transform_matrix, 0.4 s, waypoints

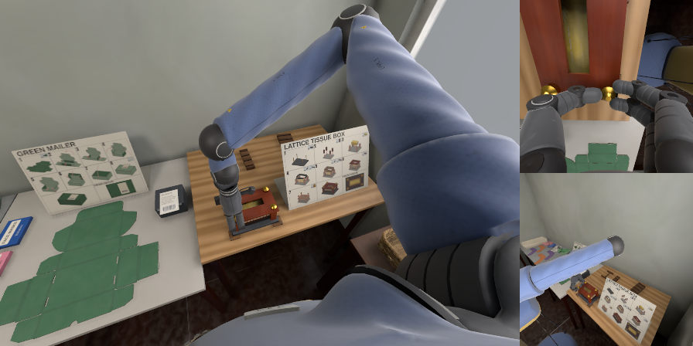R 505 -59 926, -1 0 -100, -100 4 1, 13, tips 0 -18 157, 15 18 160, -15 16 160. Base. Head -19 48. Camera 132 -31 1588, 63 -22 -75, -33 -94 0
matrix: -0.040 -0.999 -0.007 0.505 -0.999 0.040 0.000 -0.059 0.000 0.007 -1.000 0.926; gripper: 0.013; thumb: 0.000 -0.018 0.157; index: 0.015 0.018 0.160; middle: -0.015 0.016 0.160
base: 0.000 0.000 0.000
head: -0.337 0.836

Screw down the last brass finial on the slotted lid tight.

matrix: -0.528 -0.849 -0.005 0.505 -0.849 0.528 0.002 -0.061 0.001 0.006 -1.000 0.927; gripper: 0.000; thumb: 0.000 -0.004 0.149; index: 0.015 0.003 0.152; middle: -0.015 0.001 0.151
